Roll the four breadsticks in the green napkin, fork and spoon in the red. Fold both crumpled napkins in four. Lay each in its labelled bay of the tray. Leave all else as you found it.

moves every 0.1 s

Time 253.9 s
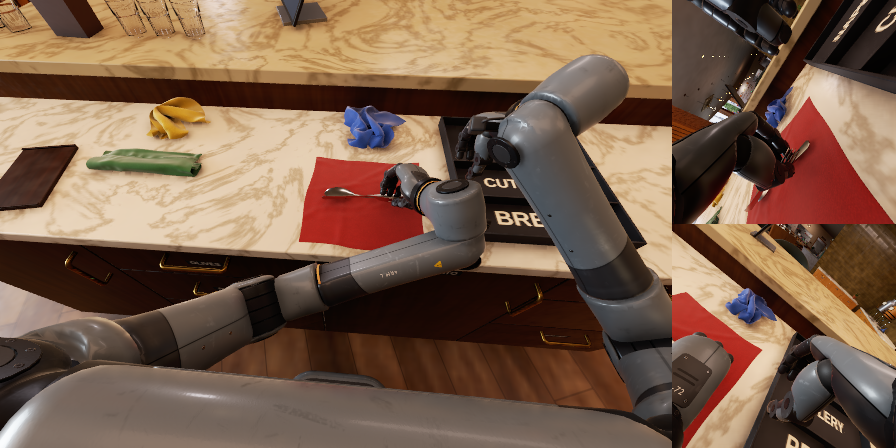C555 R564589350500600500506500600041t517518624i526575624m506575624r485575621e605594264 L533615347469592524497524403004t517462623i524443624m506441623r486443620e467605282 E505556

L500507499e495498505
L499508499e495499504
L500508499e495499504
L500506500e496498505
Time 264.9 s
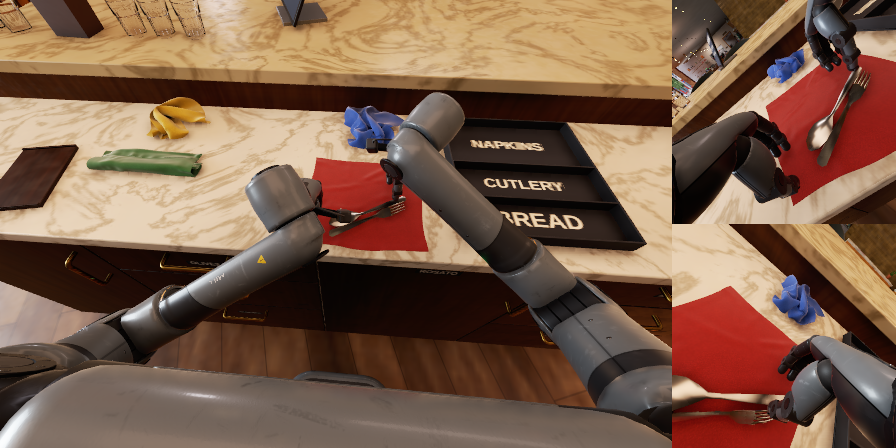C555 R533614357499598480506520598041t517518624i526575624m506575624r485575621e587598279 L487616333500600499494499400037t517480623i526426625m506426624r485426621e416609268 E505556

hold
hold
hold
hold
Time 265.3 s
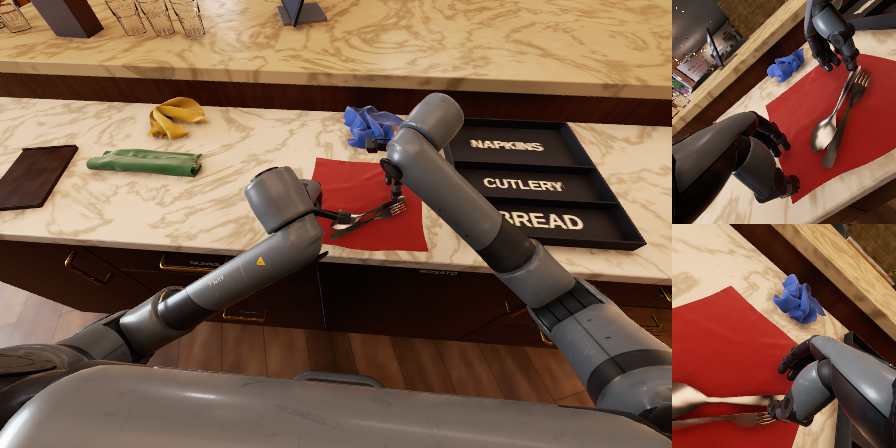C555 R533614357498598480506520598041t517518624i526575624m506575624r485575621e587598279 L486616333500600499494499400037t517480623i526426625m506426624r485426621e415609267 E505556

hold
hold
hold
hold
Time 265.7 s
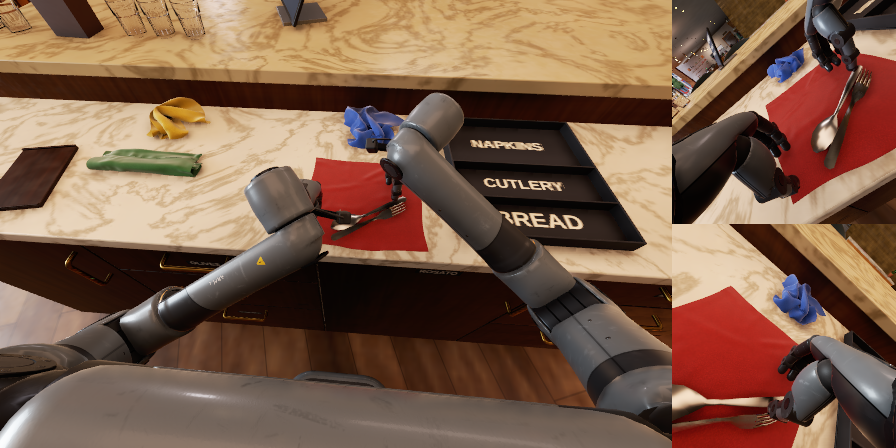C555 R533614357498598480506520598041t517518624i526575624m506575624r485575621e587598279 L487616333500600499494499400037t517480623i526426625m506426624r485426621e415609267 E505556

hold
hold
hold
hold
hold
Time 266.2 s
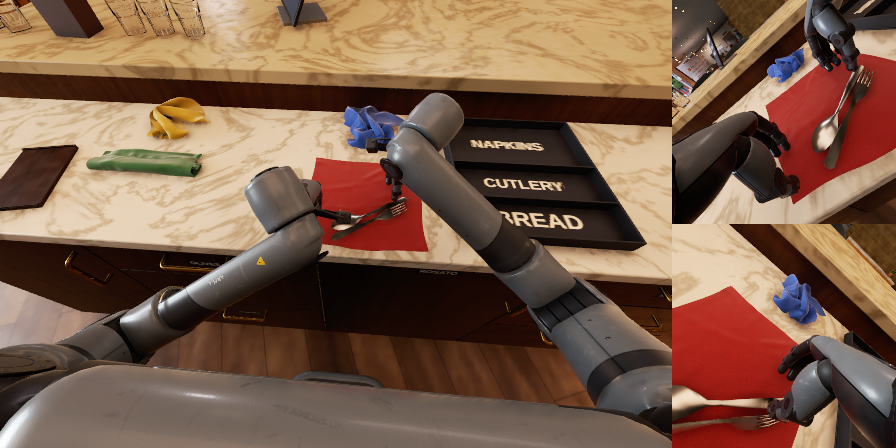C555 R533614357498598480506520598041t517518624i526575624m506575624r485575621e587598279 L487616333500600499494499400037t517480623i526426625m506426624r485426621e415609268 E505556

hold
hold
hold
hold
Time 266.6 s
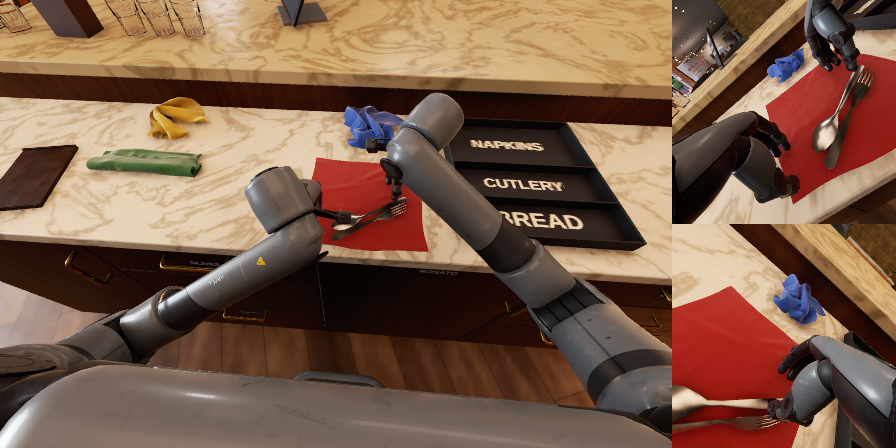C555 R533614357498598480506520598041t517518624i526575624m506575624r485575621e587598279 L487616333500600499494499400037t517480623i526426625m506426624r485426621e415609267 E505556

hold
hold
hold
hold
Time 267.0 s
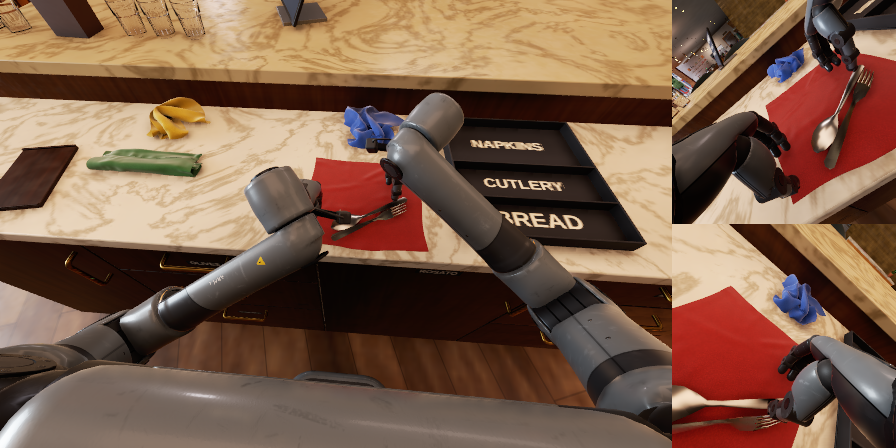C555 R533614357498598480506520598041t517518624i526575624m506575624r485575621e587598279 L487616333500600499494499400037t517480623i526426625m506426624r485426621e415609267 E505556

hold
hold
hold
hold
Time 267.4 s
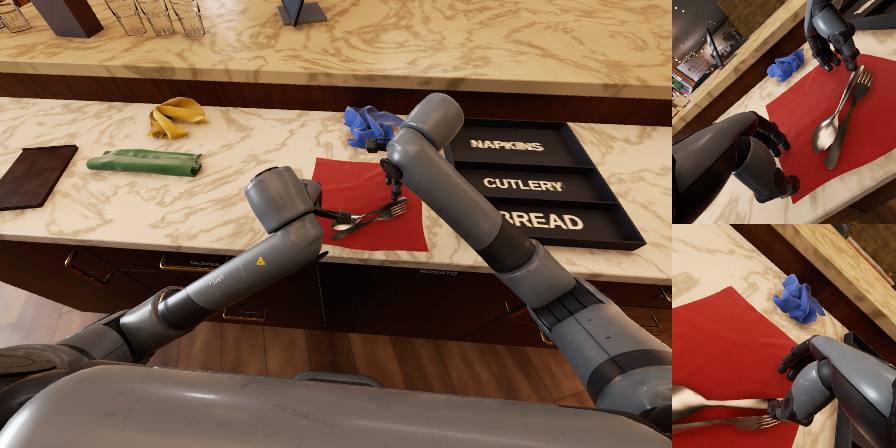C555 R533614357498598480506520598041t517518624i526575624m506575624r485575621e587598279 L487616333500600499494499400037t517480623i526426625m506426624r485426621e415609267 E505556

hold
hold
hold
hold
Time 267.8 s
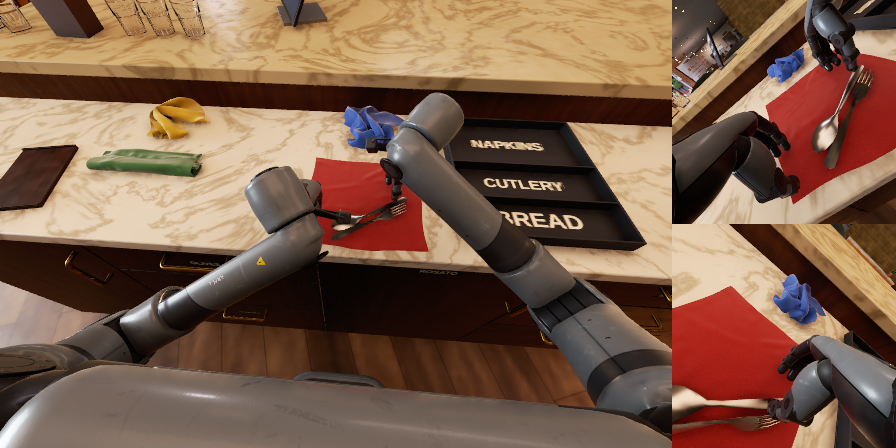C555 R533614357498598480506520598041t517518624i526575624m506575624r485575621e587598279 L487616333500600499494499400037t517480623i526426625m506426624r485426621e415609267 E505556

hold
hold
hold
hold
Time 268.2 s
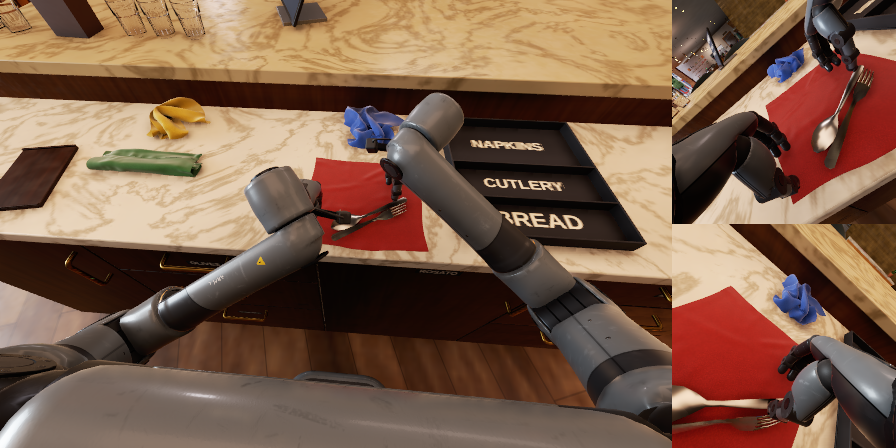C555 R533614357498598480506520598041t517518624i526575624m506575624r485575621e587598279 L487616333500600499494499400037t517480623i526426625m506426624r485426621e415609267 E505556

hold
hold
hold
hold
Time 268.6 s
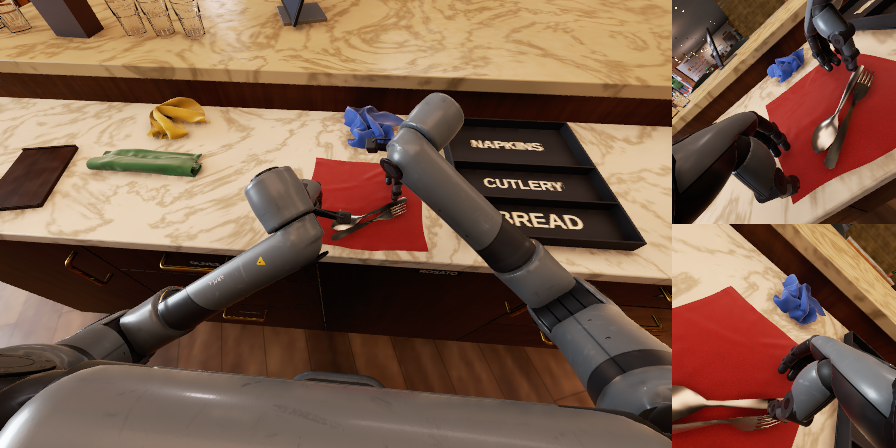C555 R533614357498598480506520598041t517518624i526575624m506575624r485575621e587598279 L487616333500600499494499400037t517480623i526426625m506426624r485426621e415609267 E505556

hold
hold
hold
hold
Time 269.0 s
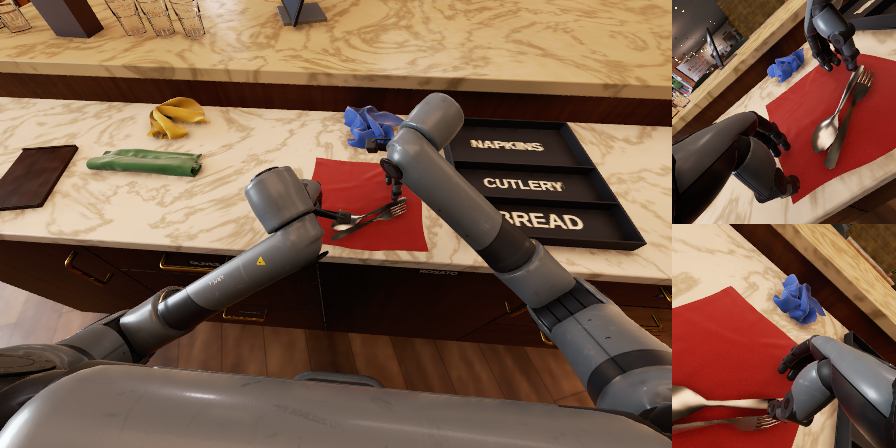C555 R533614357498598480506520598041t517518624i526575624m506575624r485575621e587598279 L487616333500600499494499400037t517480623i526426625m506426624r485426621e415609267 E505556

hold
hold
hold
hold
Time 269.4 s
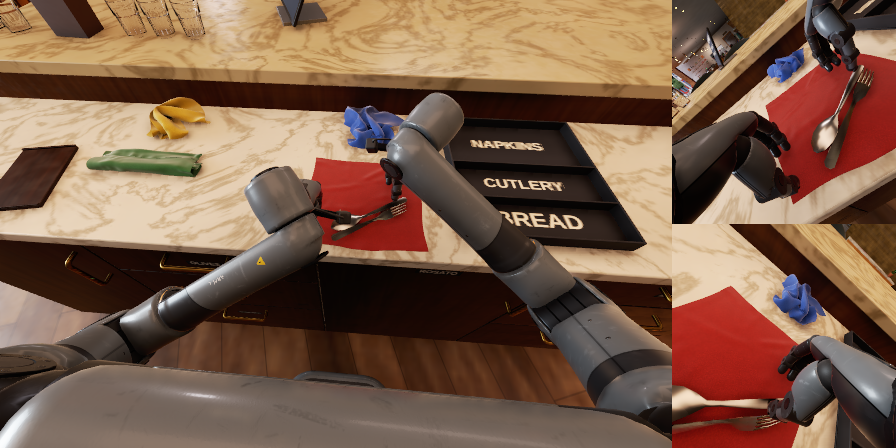C555 R533614357498598480506520598041t517518624i526575624m506575624r485575621e587598279 L487616333500600499494499400037t517480623i526426625m506426624r485426621e415609267 E505556

hold
hold
hold
hold
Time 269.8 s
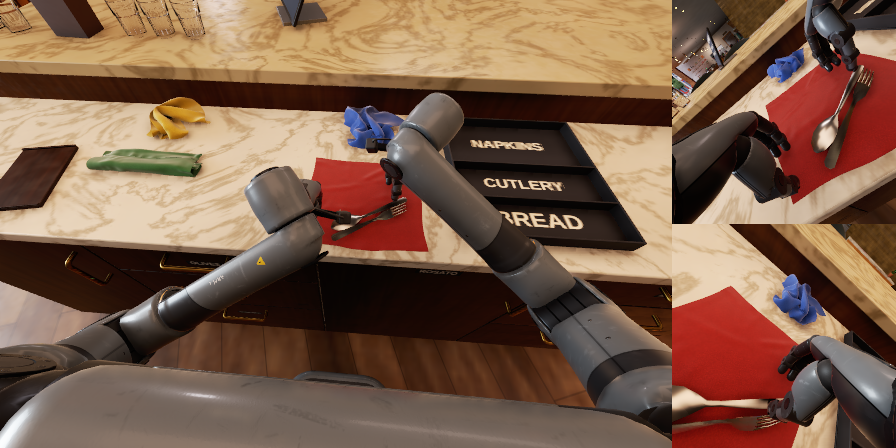C555 R533614357498598480506520598041t517518624i526575624m506575624r485575621e587598279 L487616333500600499494499400037t517480623i526426625m506426624r485426621e415609267 E505556

hold
hold
hold
hold
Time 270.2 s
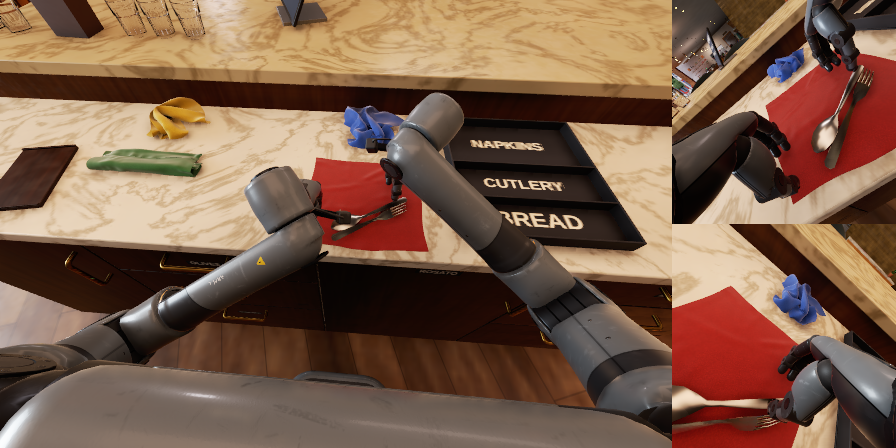C555 R533614357498598480506520598041t517518624i526575624m506575624r485575621e587598279 L487616333500600499494499400037t517480623i526426625m506426624r485426621e415609267 E505556

hold
hold
hold
hold
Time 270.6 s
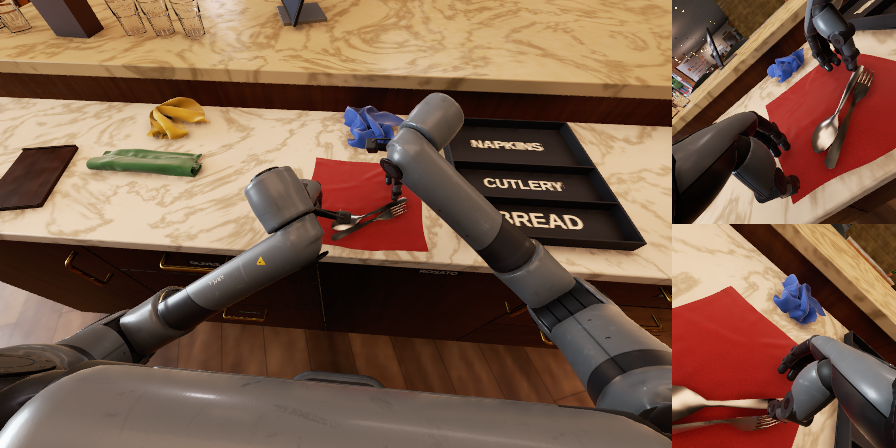C555 R533614357498598480506520598041t517518624i526575624m506575624r485575621e587598279 L487616333500600499494499400037t517480623i526426625m506426624r485426621e415609267 E505556

hold
hold
hold
hold
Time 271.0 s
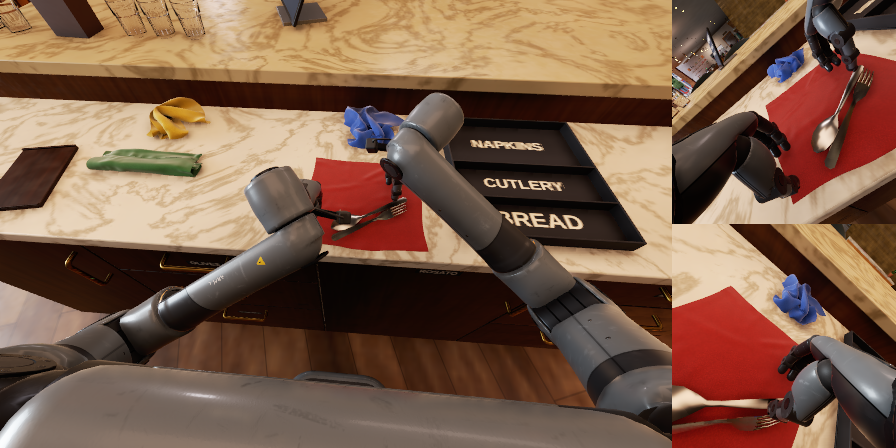C555 R533614357498598480506520598041t517518624i526575624m506575624r485575621e587598279 L487616333500600499494499400037t517480623i526426625m506426624r485426621e415609267 E505556

hold
hold
hold
hold
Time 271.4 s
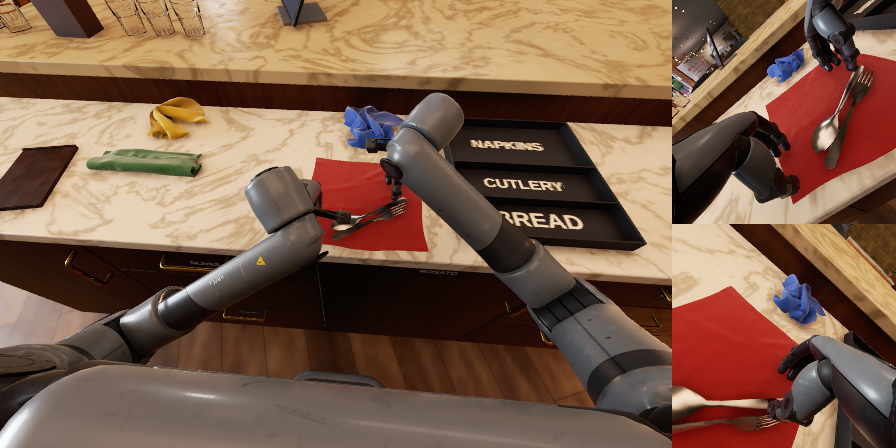C555 R533614357498598480506520598041t517518624i526575624m506575624r485575621e587598279 L487616333500600499494499400037t517480623i526426625m506426624r485426621e415609267 E505556

hold
R500500499503500501500t500495500i500504500m500505500r500505500 L500500500501500499500t500506500i501494500m500494500r499494500
R501500497506500502500t500492500i501507500m500508500r499508500 L501500500501500498500t500512500i501489500m500489500r499489500
R502500494508500503500 L503499500501500497500t500515500i501485500m500485500r499487500
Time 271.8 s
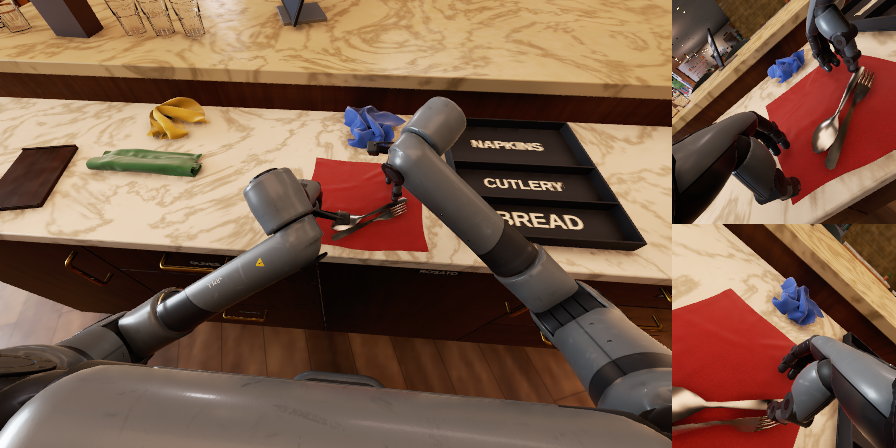C555 R533614356497599484506516599048t517514624i526579624m506579625r485579621e588599276 L487616333502600500494500400048t517485623i526421625m506421624r485421621e415610267 E505556

R502499492510501504500 L505498500501500495500r499489500
R503499492510501504500 L508499500501500495500
R504500492509500503500 L511500500501500496500
R504500493507500502500 L513500500500500497500
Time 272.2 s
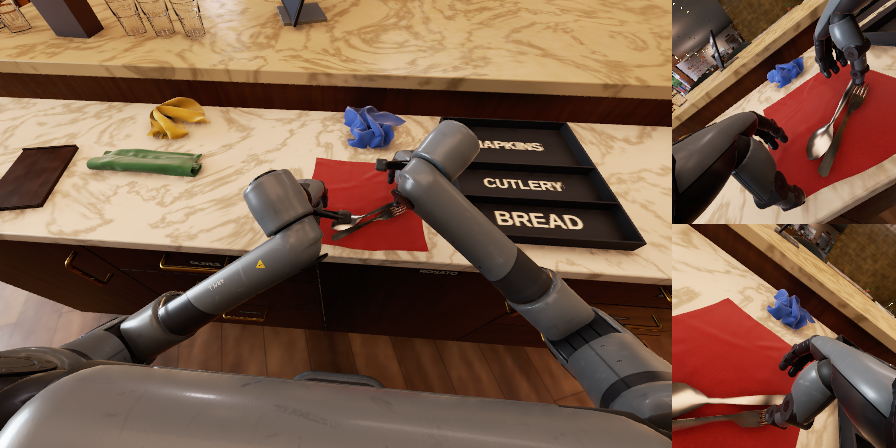C555 R534614353492600498506502600056t517511624i527582624m506583624r484583621e593602268 L490616333508600501494502400069t517496623i527410625m506410624r484410621e416611266 E505556

R505501494504500502500 L515500500500500498500
R505502495502500501500 L518501499
R505503495 L518502499
R505502496 L516503500
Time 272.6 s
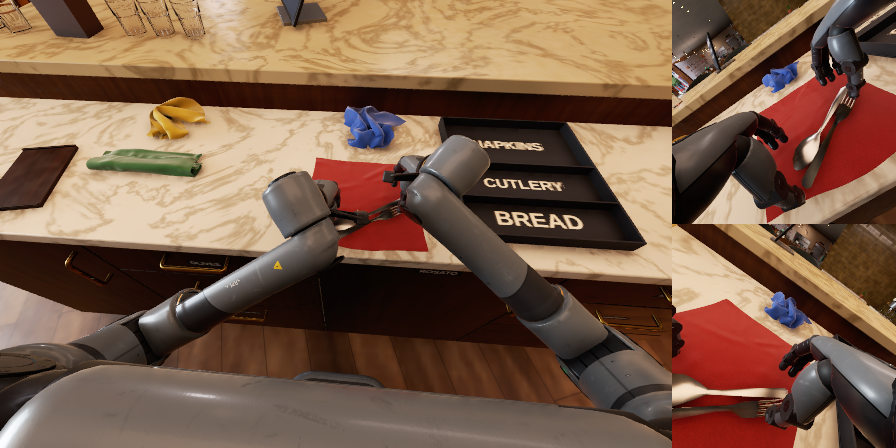C555 R536615351490600503506498600056t517510624i527582624m506583624r484583621e595603263 L498616333510600501494502400069t517496623i527410625m506410624r484410621e421612268 E505556

R504502497 L512503500
L507501499
R500501499
L500500500
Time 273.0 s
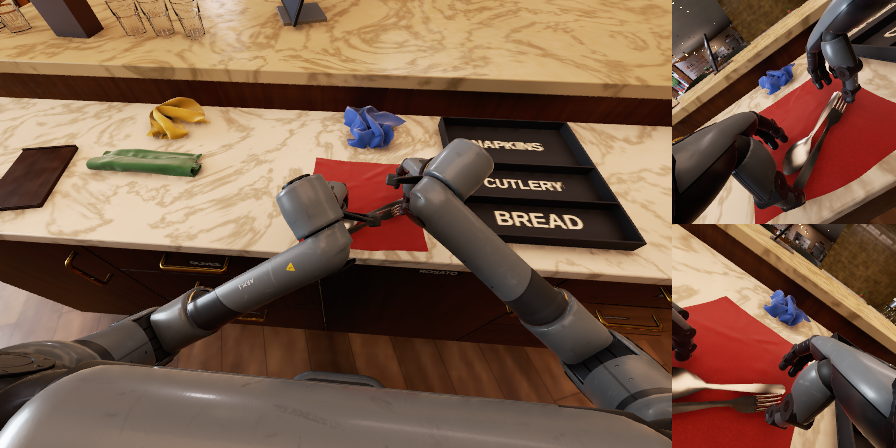C555 R537615350490600502506498600056t517510624i527582624m506583624r484583621e595604261 L501617333510600501494502400069t517496623i527410625m506410624r484410621e424612270 E505556

hold
hold
hold
hold
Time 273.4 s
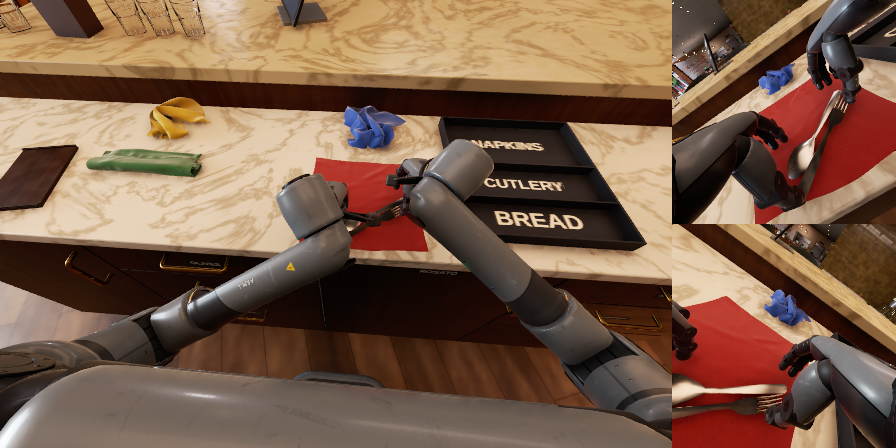C555 R538616350490600502506498600056t517510624i527582624m506583624r484583621e596604261 L501617333510600501494502400069t517496623i527410625m506410624r484410621e424612270 E505556

hold
hold
hold
hold
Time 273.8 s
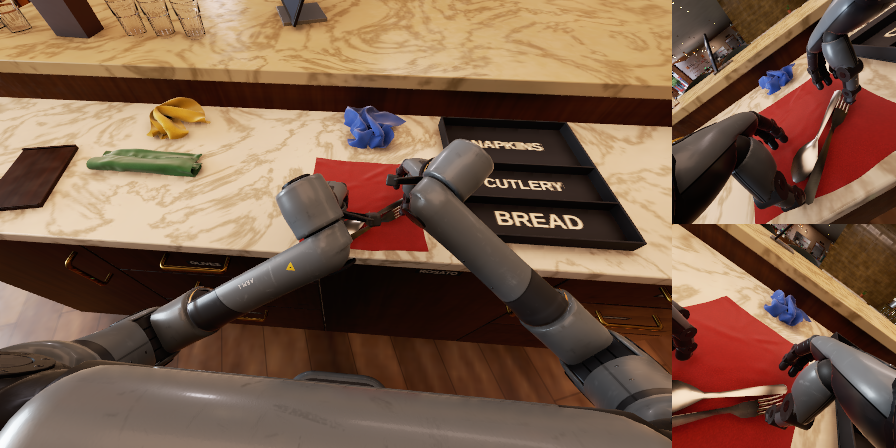C555 R538615350490600502506498600056t517510624i527582624m506583624r484583621e596604261 L501617333510600501494502400069t517496623i527410625m506410624r484410621e424612270 E505556

hold
hold
hold
hold
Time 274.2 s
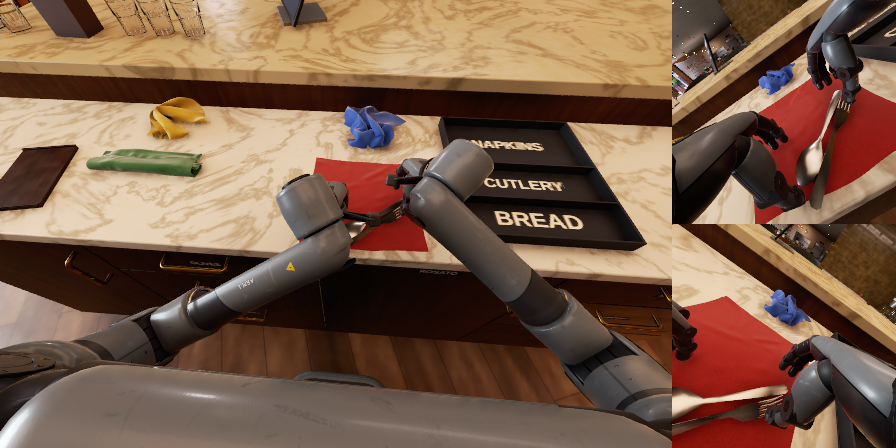C555 R537615350490600502506498600056t517510624i527582624m506583624r484583621e596604261 L501617333510600501494502400069t517496623i527410625m506410624r484410621e424612270 E505556

hold
hold
hold
hold
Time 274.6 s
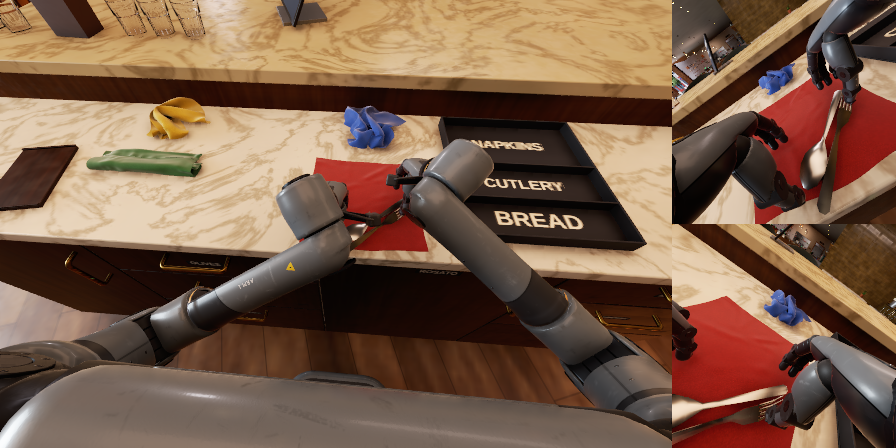C555 R537615350490600502506498600056t517510624i527582624m506583624r484583621e596604261 L501617333510600501494502400069t517496623i527410625m506410624r484410621e424612270 E505556

hold
hold
hold
hold
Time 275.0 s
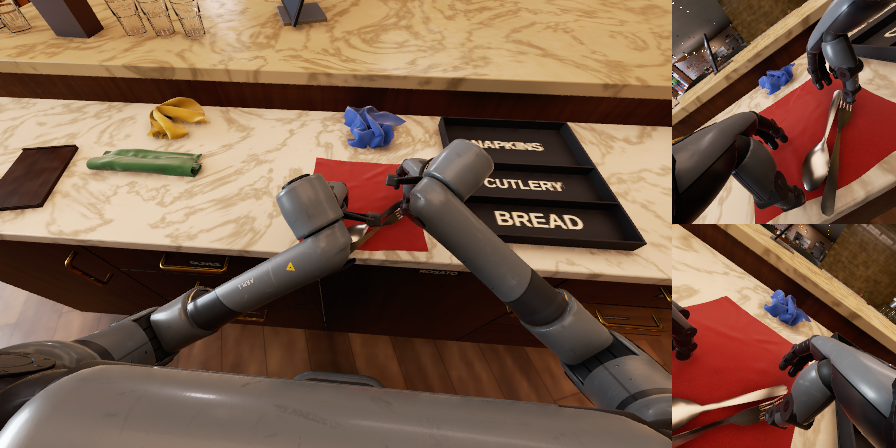C555 R537615350490600502506498600056t517510624i527582624m506583624r484583621e596604261 L501617333510600501494502400069t517496623i527410625m506410624r484410621e424612270 E505556

hold
hold
hold
hold
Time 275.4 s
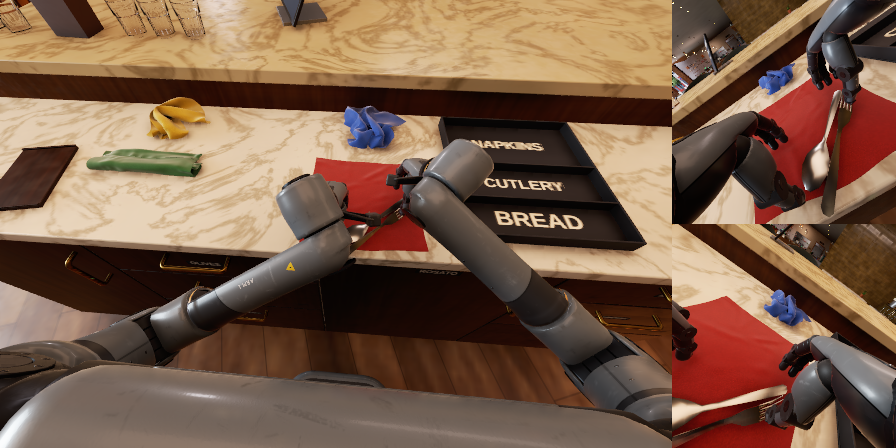C555 R537615350490600502506498600056t517510624i527582624m506583624r484583621e596604261 L501617333510600501494502400069t517496623i527410625m506410624r484410621e424612270 E505556

hold
hold
hold
hold
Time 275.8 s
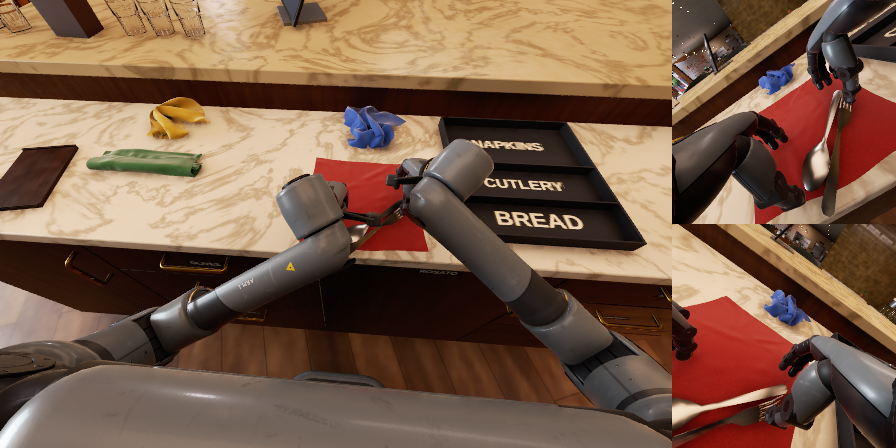C555 R537615350490600502506498600056t517510624i527582624m506583625r484583621e596604261 L501617333510600501494502400069t517496623i527410625m506410624r484410621e424612270 E505556

hold
hold
hold
hold
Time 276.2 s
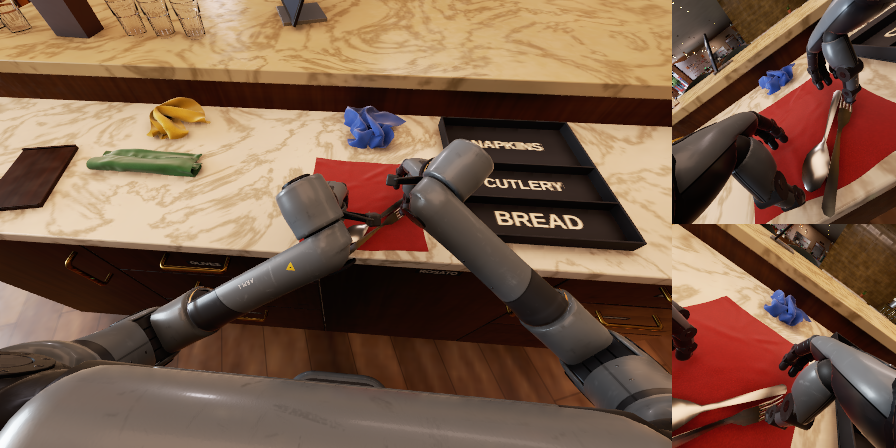C555 R537615350490600502506498600056t517510624i527582624m506583624r484583621e596604261 L501617333510600501494502400069t517496623i527410625m506410624r484410621e424612270 E505556

hold
hold
hold
hold
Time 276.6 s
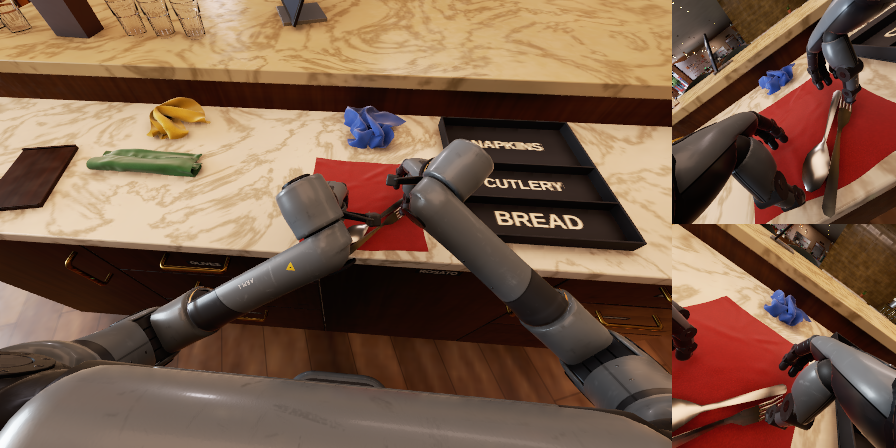C555 R537615350490600502506498600056t517510624i527582624m506583624r484583621e596604261 L501617333510600501494502400069t517496623i527410625m506410624r484410621e424612270 E505556

hold
hold
L501500499t500502500i500498500m500498500r500498500
R501500501 L503501498t500508500i501493500m500493500r499493500
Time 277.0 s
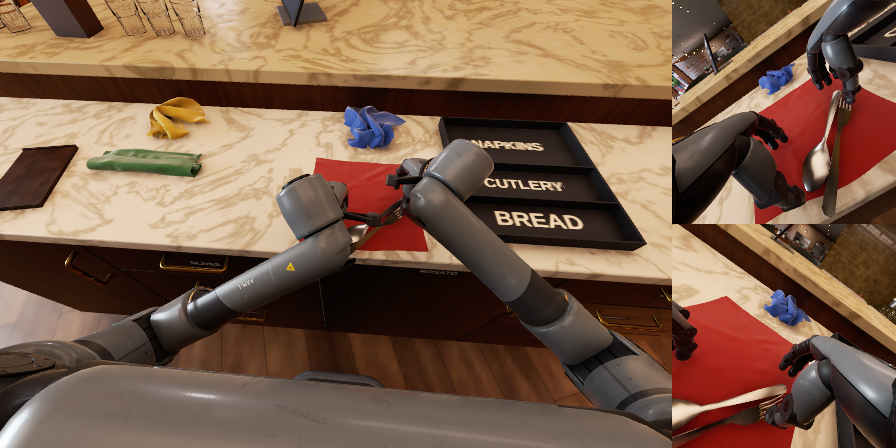C555 R537615350490600502506498600056t517510624i527582624m506583624r484583621e596604261 L501617333510600501494502400070t517496623i528410625m506410624r484410621e424612270 E505556

R503500501 L505501497t500509500i501491500m500491500r499491500
R504500500 L506500496
R503501500 L506501496
R502502500 L504502497
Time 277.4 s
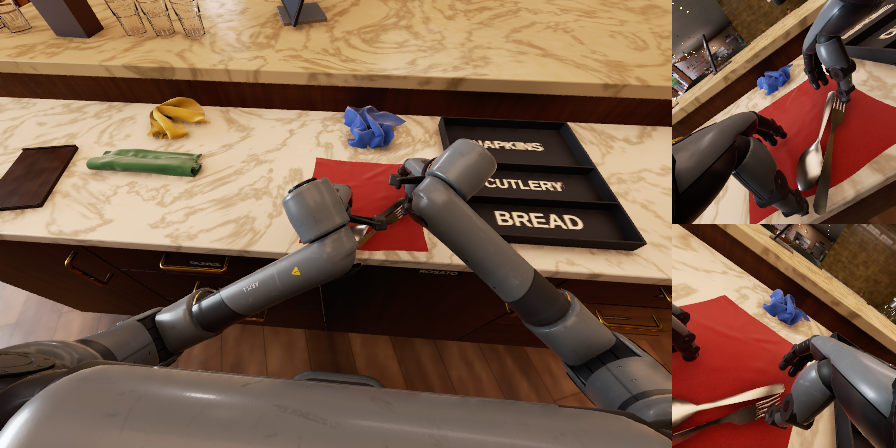C555 R539616351490600502506498600056t517510624i527582624m506583624r484583621e596603261 L503618331510600501494502400088t517505623i528401625m506401624r483401622e425612270 E505556

R502504500 L501503498
R502505500 L500505499
R501506499 L500507500
R500507499 L500507500
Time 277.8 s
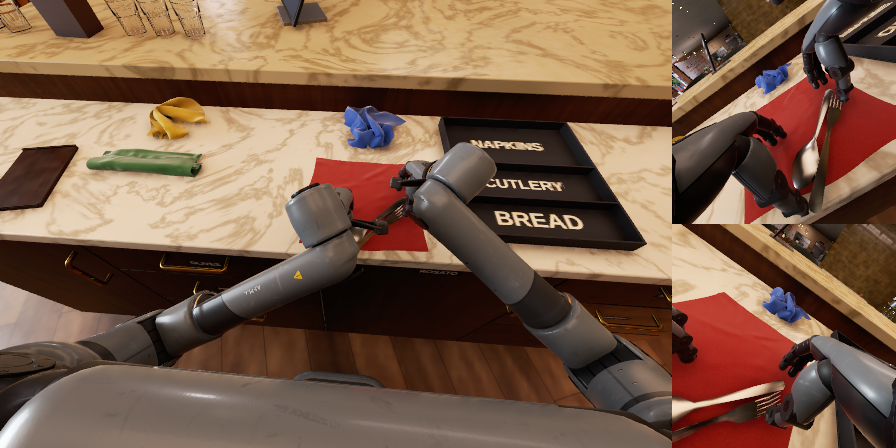C555 R539618351490600502506498600056t517510624i527582624m506583624r484583621e596604259 L504620331510600501494502400088t517505623i528401625m506401624r483401622e425613269 E505556

R500507500 L500506499
R500505500 L500505499
L500503500
hold
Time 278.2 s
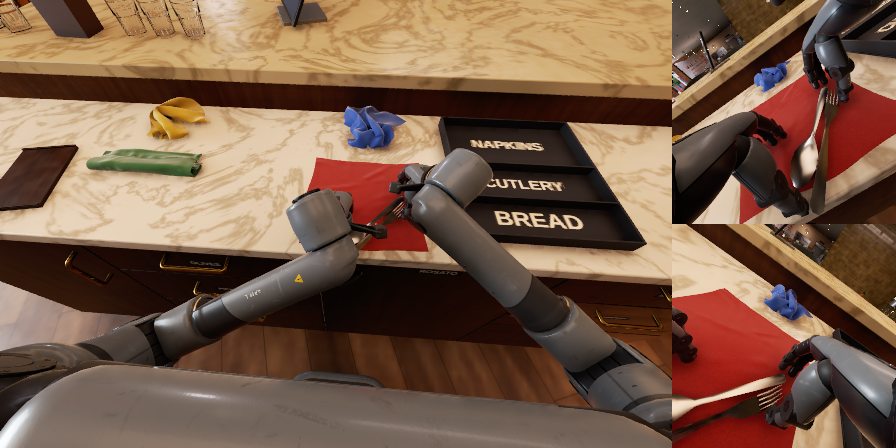C555 R539620350490600502506498600056t517510624i527582624m506583625r484583621e596604258 L504622330510599501494502400088t517505623i528401625m506401624r483401622e424613268 E505556

R500500500
hold
hold
hold
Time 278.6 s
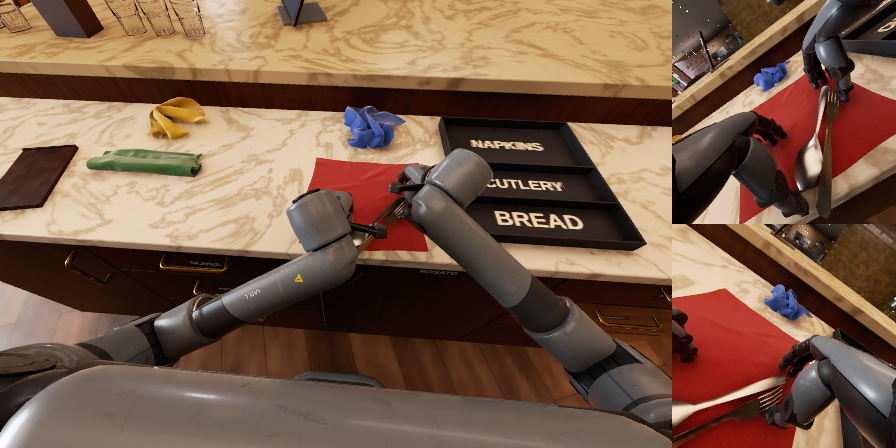C555 R539620351490600502506498600056t517510624i527582624m506583624r484583621e596604258 L504622331510600501494502400088t517505623i528401625m506401624r483401622e424613268 E505556

hold
hold
hold
hold
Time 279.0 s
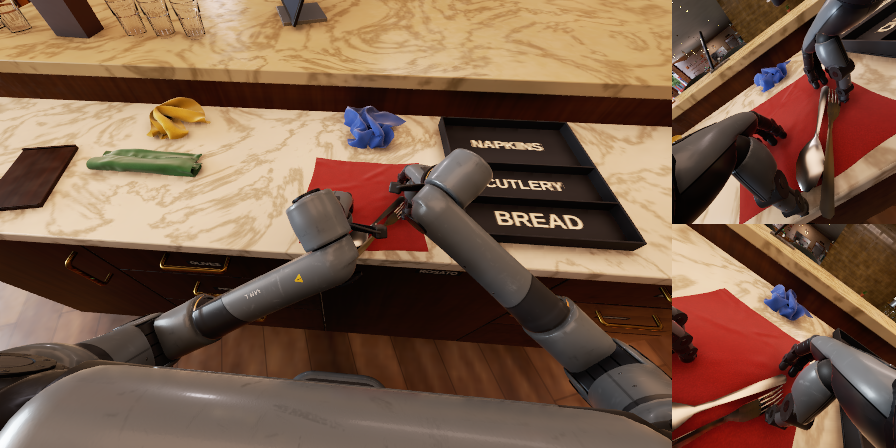C555 R539620351490600502506498600056t517510624i527582624m506583624r484583621e596604258 L504622331510600501494502400088t517505623i528401625m506401624r483401622e424613268 E505556

hold
hold
hold
hold
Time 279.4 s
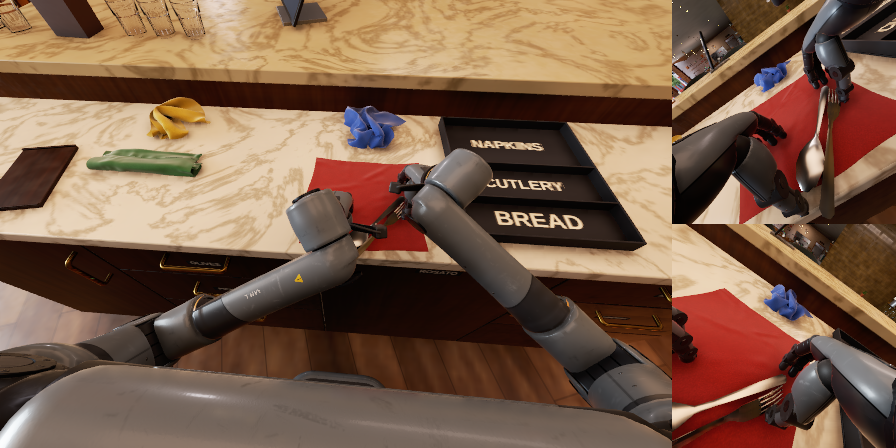C555 R539620351490600502506498600056t517510624i527582624m506583624r484583621e596604258 L504622331510600501494502400088t517505623i528401625m506401624r483401622e424613268 E505556

hold
hold
hold
hold
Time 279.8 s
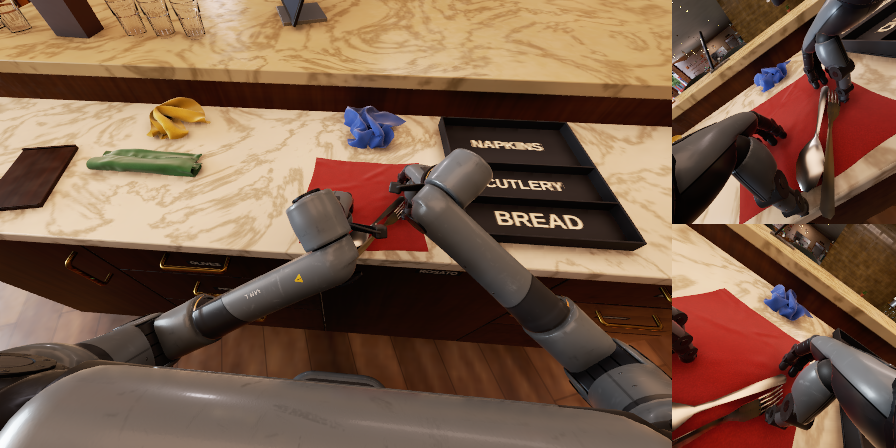C555 R539620351490600502506498600056t517510624i527582624m506583624r484583621e596604258 L504622331510600501494502400088t517505623i528401625m506401624r483401622e424613268 E505556

hold
hold
hold
hold
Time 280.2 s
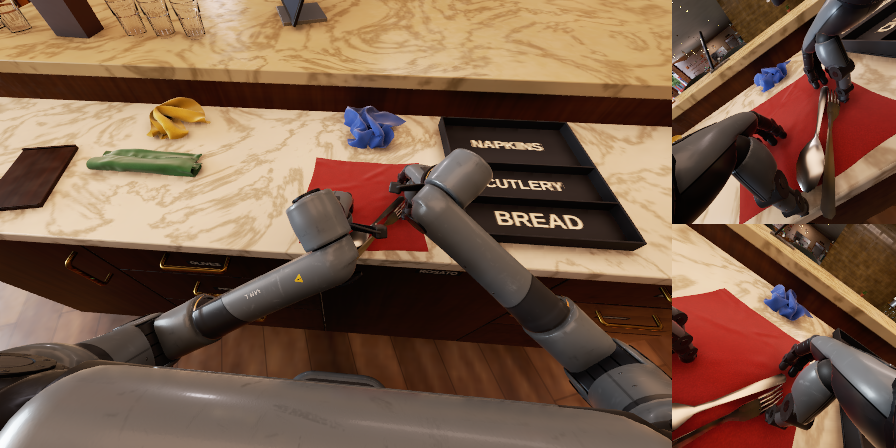C555 R539620351490600502506498600056t517510624i527582624m506583624r484583621e596604258 L504622331510600501494502400088t517505623i528401625m506401624r483401622e424613268 E505556

hold
hold
hold
hold
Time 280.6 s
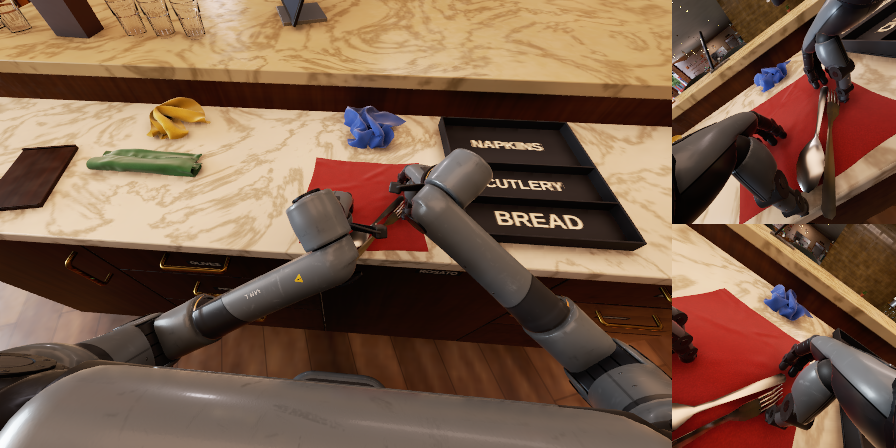C555 R539620351490600502506498600056t517510624i527582624m506583624r484583621e596604258 L504622331510600501494502400088t517505623i528401625m506401624r483401622e424613268 E505556

hold
hold
hold
hold
